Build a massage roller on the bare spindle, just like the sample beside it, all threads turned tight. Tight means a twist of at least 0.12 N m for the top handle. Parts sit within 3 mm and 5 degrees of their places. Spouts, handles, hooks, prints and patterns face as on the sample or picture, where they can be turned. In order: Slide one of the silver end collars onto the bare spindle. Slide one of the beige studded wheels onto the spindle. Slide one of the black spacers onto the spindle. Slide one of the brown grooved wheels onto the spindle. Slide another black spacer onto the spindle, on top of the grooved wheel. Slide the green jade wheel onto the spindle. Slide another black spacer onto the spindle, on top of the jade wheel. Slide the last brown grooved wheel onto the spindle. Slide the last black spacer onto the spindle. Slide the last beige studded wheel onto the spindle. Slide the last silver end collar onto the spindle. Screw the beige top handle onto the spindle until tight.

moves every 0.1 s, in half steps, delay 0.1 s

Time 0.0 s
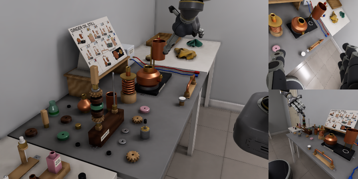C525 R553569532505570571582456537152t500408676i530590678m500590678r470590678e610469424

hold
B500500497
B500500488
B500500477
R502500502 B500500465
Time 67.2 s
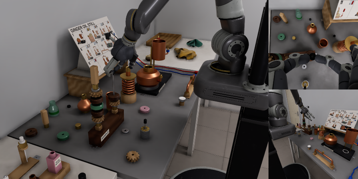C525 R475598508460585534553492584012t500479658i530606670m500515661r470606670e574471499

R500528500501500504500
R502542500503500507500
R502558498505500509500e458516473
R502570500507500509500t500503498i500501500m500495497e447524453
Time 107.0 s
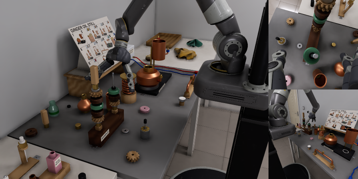C525 R474615509481586452403492523152t500409677i530620661m500590678r470624657e546483511

R504500501 B502500502
R508500501500502500500 B504500504
R510500502 B505500507
R512500502 B507500509
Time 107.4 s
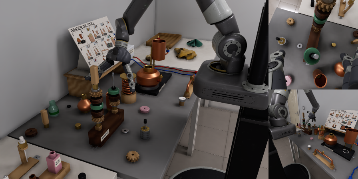C525 R474615509481586452403492523152t500407676i530620661m500590678r470624657e546483511

R518500503500502500500 B509500510
R519500507500504500500 B510500511
R522500512500504500500 B511500513
R526500512500504498500 B512500515
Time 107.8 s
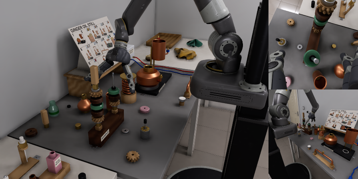C525 R474615507482586452403492522152t500407676i530620661m500590678r470624657e545482511

R526500512500506498500 B513500516
R528500515500506500500 B514500516
R532498517500506500500 B515500517
R531500519500506500500 B516500518
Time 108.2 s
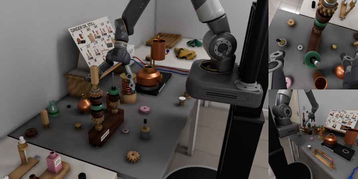C525 R474615506482586452403492521152t500407676i530620661m500590678r470624657e543480511

R531500519500506500500 B516500519
R533500519500506498500 B516500519
R533500519500506498500 B516500519
R531500521500506500500 B515500518
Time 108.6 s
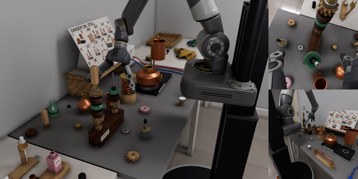C525 R474615506483586452402492521152t500407676i530620661m500590678r470624657e540477511

R531500523500506500500 B515500517
R531500521500508500500 B514500517
R527500520500508500500 B513500516
R525500520500506500500 B513500515
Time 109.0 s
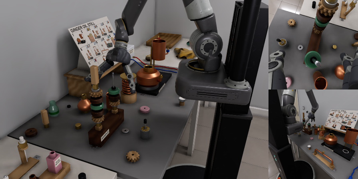C525 R474615506482586452403492521152t500407676i530620661m500590678r470624657e538476512

R523500520500504498500 B512500513
R519500519500504498500 B510500512
R520500515500506500500 B509500510
R516500513500506500500 B507500508
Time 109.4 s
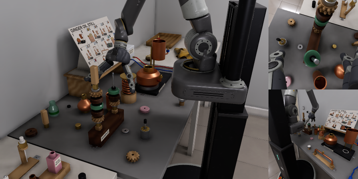C525 R474615507482586452403492521152t500407676i530620661m500590678r470624657e535474512

R510500514 B505500507
R508500511500502500500 B504500505
R507500509500504500500
R503500509
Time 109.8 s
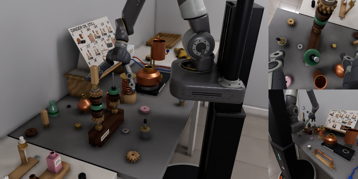C525 R474615508482586452403492522152t500407676i530620661m500590678r470624657e534474512

R501500506
R499500504
hold
hold
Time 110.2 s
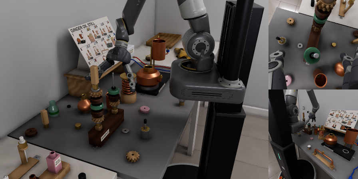C525 R474615509481586452403492523152t500407676i530620661m500590678r470624657e534474513

hold
R493494507502494500500t500507500m500494499
R486486514504488499500t500513500m500488499
R474480522507482497500t500512500m500489500
R461476526509474497500t500510500m500489500
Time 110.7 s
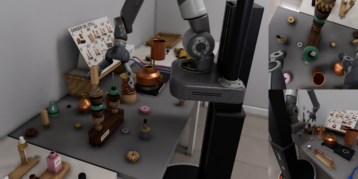C525 R473613511484587453402492518145t500414676i530620661m500583678r470624657e534474513

R447478526511468498500t500508500m500488500
R438482521512466498500t500506500m500489500
R429488513512466500500t500506500m500489500
R424496504512466500500t500507499m500488500
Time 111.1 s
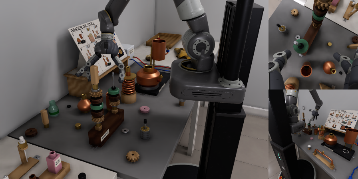C525 R464609516494590456400493498122t500424676i530620661m500570678r470624657e527477512

R422502496512464500500t500508499m500488500
R417508489514464502500t500508500m500488500
R415514485514466504500t500508500m500488500
R416518481511466506500t500509500m500489500
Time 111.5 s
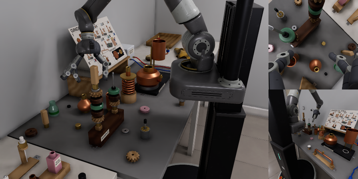C525 R444609516507594467406495467097t500433676i530620661m500554678r470624657e513484510

R414520478511466506500t500510500m500495500e441546478
R413522476511466508500t500510500m500496500e441550475
R413524472509466507500t500510500
R417526473509466507500t500509500
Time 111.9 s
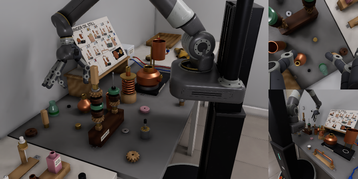C525 R425613511511597477419496442078t500443676i530620661m500545678r470624657e499495505

R418528471509464509500t500501500m500496500
R418530469508464511500t500503500i500502498m500492499r500496503
R418532471508466511500t500500499i500505496m500500499r500501500
R420532471508466511500t500505499i500504496m500498499r500500501
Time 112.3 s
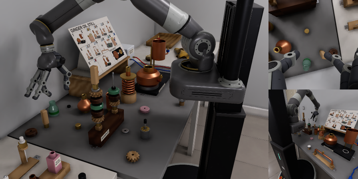C525 R409619505511598486435497424069t500450676i530620661m500541678r470624657e487509502

R421534471508464511500t500504500i500505496m500504501r500503498
R423536472506464513500i500505496m500503501
R429540473506464513500
R435544474506466513500t500501500i500502498
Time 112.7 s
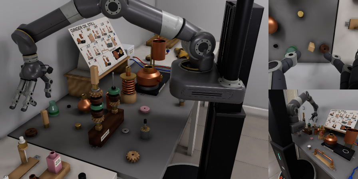C525 R391626499507600495459498409064t500453676i530621660m500541678r470625657e478526499

R446554469502464511500
R461564467503464509500
R481570467503470507500
R497566465501476504500
